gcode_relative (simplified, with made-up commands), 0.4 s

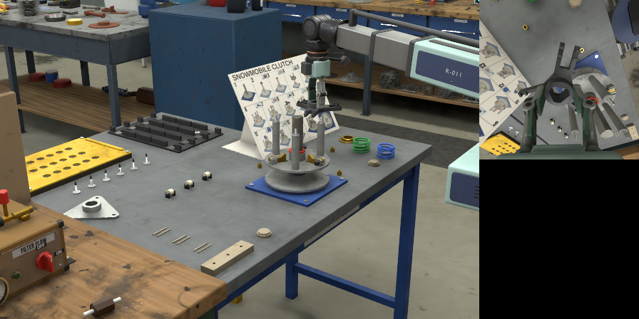R 713 -149 217, 0 0 -100, -86 50 0, 46. Base. Camera -333 1516 795, 59 -72 -36, -78 -62 -2

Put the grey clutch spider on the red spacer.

G91 G1 X-8.8 Y54.3 Z18.3 A0.3 B0.0 C-15.6 S35.4
